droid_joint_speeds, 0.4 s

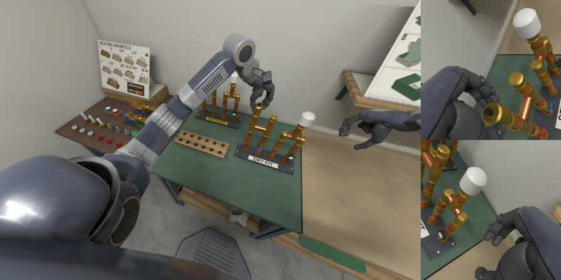R joints 53 72 -45 90 72 -95 -7, 531 -281 1104, 0 1 -100, 87 50 0, 39, tips 15 21 124, 24 74 125, 7 74 126, -10 40 66, -22 40 60. L joints 14 77 -46 72 61 -87 -1, 593 20 1102, -1 -2 -100, -71 70 -1, 26, tips 16 -26 124, 23 -68 125, 5 -67 125, -10 -43 56, -22 -42 51. Torso joints 590. Base. Head 22 51. Camera 106 27 1446, 59 24 -78, 37 -93 0

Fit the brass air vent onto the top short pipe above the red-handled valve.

[0.00, 0.00, 0.00, 0.00, 0.00, 0.00, 0.00, 0.60, 0.000, 0.000, 0.000, 0.000, 0.000, 0.000, 0.000, 0.000, 0.000, 0.000, 0.000, 0.000, 0.000, 0.000, 0.000, 0.02, -0.01, -0.05, 0.01, 0.02, 0.04, 0.01, 0.88, -0.003, 0.000, 0.000, 0.000, 0.000, 0.000, 0.000, 0.000, 0.000, 0.000, 0.000, 0.000, 0.000, 0.000, 0.000, -0.001, 0.000, 0.000, 0.000, 0.00, 0.00]
